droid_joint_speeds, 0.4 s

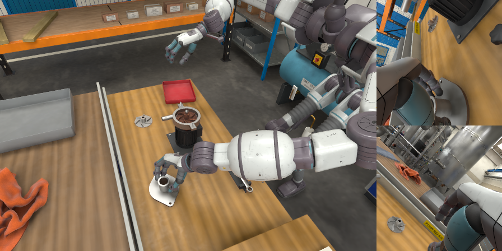R joints 145 74 -115 130 30 -52 67, 727 -299 958, 45 -8 -89, 88 21 43, 46, tips 21 25 153, 30 91 154, 5 91 155. L joints 121 41 -108 75 110 -27 -66, 949 203 736, 46 11 -88, -22 98 0, 48, tips 22 -23 153, 30 -91 154, 5 -92 154. Torso joints 318. Base. Camera 1071 723 1528, -27 -68 -68, -93 36 2

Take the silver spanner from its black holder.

[0.00, 0.00, 0.00, 0.00, 0.00, 0.00, 0.00, 0.61, 0.000, 0.000, 0.000, 0.000, 0.000, 0.000, 0.000, 0.000, 0.000, 0.02, 0.01, 0.00, 0.01, -0.01, -0.01, 0.02, 0.50, 0.000, 0.003, 0.001, -0.001, -0.006, 0.000, 0.000, -0.004, 0.000, 0.000, 0.000, 0.000, 0.000]
